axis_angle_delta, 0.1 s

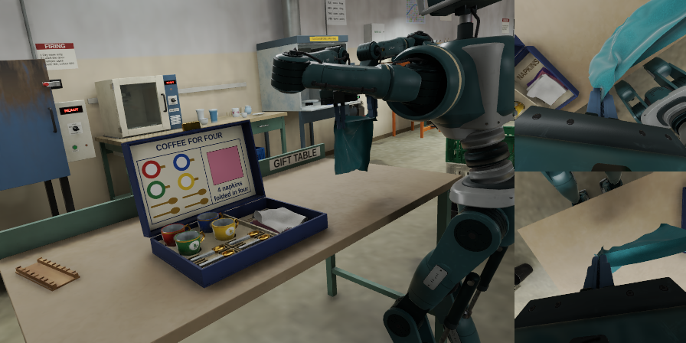R 332 -37 291, -6 -1 -100, 14 99 -1, 2. L 334 150 281, 0 -8 -100, -79 -61 5, 2. Base. Camera -374 1139 449, 73 -64 -24, -67 -73 -10

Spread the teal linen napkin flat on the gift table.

right position: -2.0 0.3 -0.8; rotation: -0.07 0.52 -0.85 5.8; gripper: 0.0
left position: -1.9 0.4 -0.8; rotation: -0.08 1.00 0.01 3.1; gripper: 0.5
base: 0.0 0.0 0.0
